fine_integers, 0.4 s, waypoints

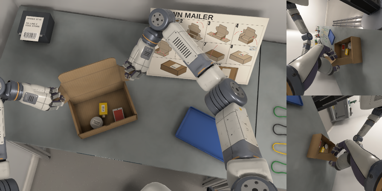R 599 -79 190, 20 54 -82, -93 38 2, 25, tips 15 27 125, 24 67 125, 6 67 126, -10 40 66, -21 39 60. L 576 202 194, 37 -44 -82, 76 66 -2, 26, tips 15 -26 124, 24 -67 125, 6 -67 126, -10 -40 66, -22 -39 60. Camera 129 4 1245, 32 -9 -94, -29 -96 -1
59947,-7875,19020,-14454,21652,4780,2543,1526,2691,12475,2378,6723,12546,609,6745,12554,-993,4012,6595,-2095,3892,5952,57576,20197,19362,10592,23371,-3570,2615,1532,-2620,12440,2390,-6737,12548,628,-6733,12569,-976,-4012,6588,-2165,-3907,5957

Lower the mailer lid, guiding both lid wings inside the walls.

59946,-7843,19043,-14447,21652,4772,1736,1526,3391,12475,2378,6223,12546,609,6245,12554,-998,4014,6597,-2067,3892,5963,57619,20086,19255,10600,23363,-3547,1908,1532,-3120,12440,2390,-6237,12548,628,-6133,12569,-977,-4015,6598,-2142,-3938,5903
